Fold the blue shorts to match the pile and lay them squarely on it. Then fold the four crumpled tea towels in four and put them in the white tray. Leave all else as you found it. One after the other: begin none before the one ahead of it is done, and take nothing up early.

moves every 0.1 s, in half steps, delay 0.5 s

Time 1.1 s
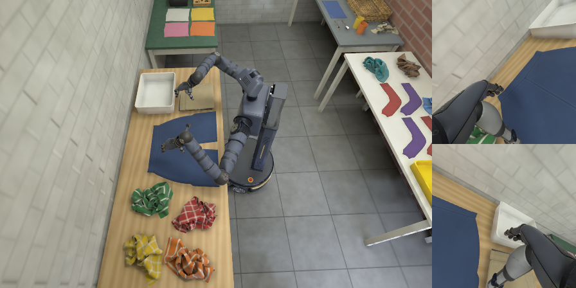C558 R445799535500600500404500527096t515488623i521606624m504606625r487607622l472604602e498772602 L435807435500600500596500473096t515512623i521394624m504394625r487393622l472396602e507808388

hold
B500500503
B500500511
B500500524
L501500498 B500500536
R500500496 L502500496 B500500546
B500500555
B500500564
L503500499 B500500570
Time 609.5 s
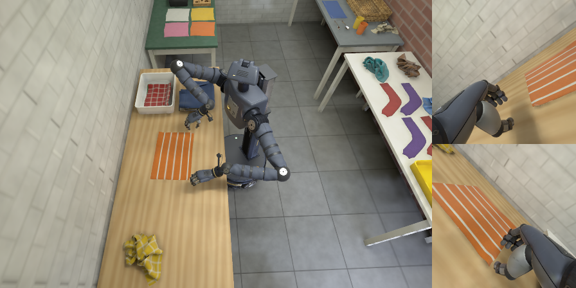C558 R460833491487599495407486467038t515521625i521573625m504574626r487574622l472576609e437749545 L475834392454588490586547519038t515480624i521427625m504427625r487426622l473424609e601799392

R496500503 L496500503
hold
R500500500
hold
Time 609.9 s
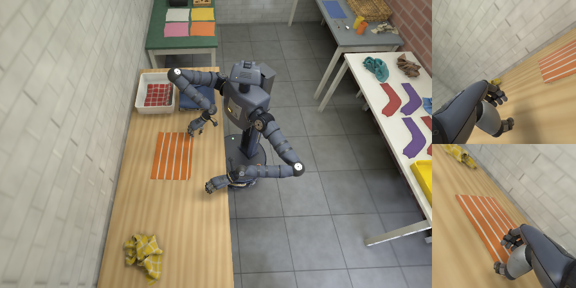C558 R466833478487599494412486455038t515521625i521573625m504574626r487574622l472576609e436749531 L494834382456588483583547531038t515480624i521427625m504427625r487426622l473424609e616799398

L500500500500502500500
hold
hold
hold
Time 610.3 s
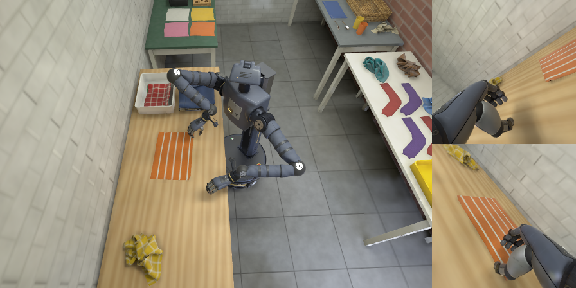C558 R465833479487599494412486455038t515521625i521573625m504574626r487574622l472576609e436749532 L493834383456588483583547531038t515480624i521427625m504427625r487426622l473424609e615799398

R487494500500496500500t500493500i500507500m500507500r500508500l501505500 L490494511501496498500t500508500i500492500m500492500r500492500l500495500
R470486498500490500500t500484500i500516500m500515500r500516500l501513501 L478486522503490495500t500516500i500483500m500483500r500486500l500487500
R451480500501484498500t500480500i500520500m500518500r500519500l501516499 L462480537505484494500t500519500i500480500m500482500r500481500l500483499
R437478500501480498500i500514500m500514500r500514499 L452476547506478492500m500486500
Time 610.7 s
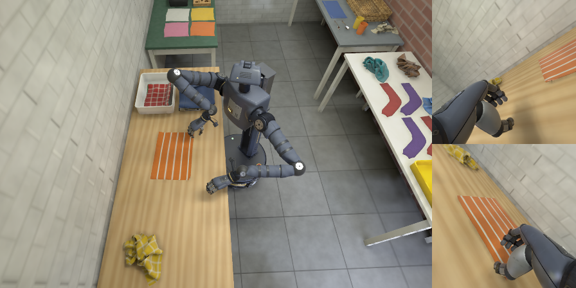C558 R465833479487599494412486455038t515521625i521573625m504574626r487574622l472576609e436749532 L493834383456588484583547530038t515480624i521427625m504427625r487426622l473424609e615799398

R434476498501478498500l500507498 L449476553507476490500t500507500i500494500
R434478498501478498500e495502596 L449478553507476490500l500497499
R433478496501476498500e499504587 L451480554505474489500
R433482496501476498500 L452482556506474487500
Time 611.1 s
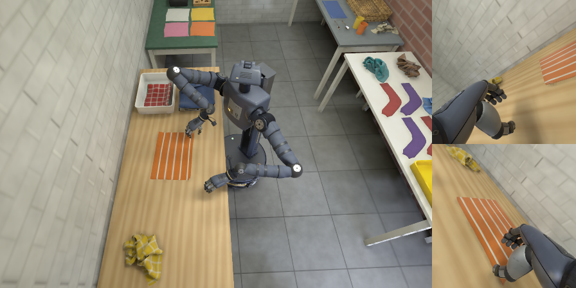C558 R459830478488599493415486449065t515507625i521587626m504587626r487588622l473589609e433748542 L489832387459590483582544537066t515493624i521412626m504413626r487413622l472412609e609808397

R432486497501476498500 L452484556508474488500
R435488497501476498500e497528559 L452488556508474488500
R436490495501474498500e496536549 L454490560508472488500
R436494495501472498500 L458494562508472488500
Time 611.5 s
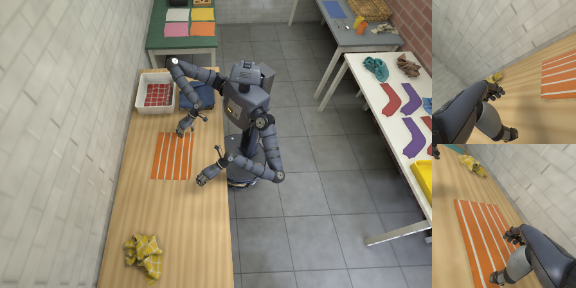C558 R443825477491599493426489433079t515500625i521593626m504594626r487595621l472595607e431749562 L477827399470594481575535555079t515500624i521406625m504406626r487406622l472405607e583823396

R441498493501472498500 L462496559507474490500e395480531
R445500490503472499500e497518510 L463498560508478493500e421428497
R447504480504472497500e490528497 L468502560509478496500e436382475
R444506472502472496500 L471506559510478498500e441376484
